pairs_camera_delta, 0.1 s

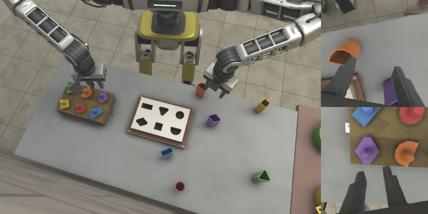R -249 -85 876, 3 38 93, -100 1 3, 26. L 211 -65 868, 3 37 93, 76 59 -26, 55. Base. Camera 895, -3 -37 -93

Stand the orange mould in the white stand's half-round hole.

R: position x=+0 y=+0 z=+0 | L: position x=-25 y=-14 z=+6 rotation rx=+0.0 ry=+0.1 rz=+0.4 | base forward=+0 left=+0 turn_left=+0.0
